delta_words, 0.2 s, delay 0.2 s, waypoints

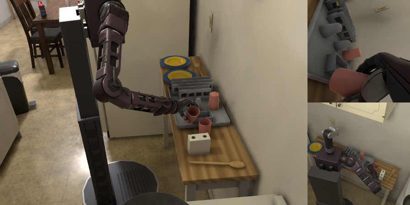R 141 764 1076, 60 80 2, 39 -32 86, 47, tips 13 6 105, 18 65 105, 4 66 105, -10 65 102, -23 72 92. Base. Camera 871, -2 54 84, 100 4 0

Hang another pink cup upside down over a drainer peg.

R right 28 up 7 away 32 tipaway 21 cw 6 tipleft 18 close 15t500516499i500492499m500497499r500499500l500500500 B500500500
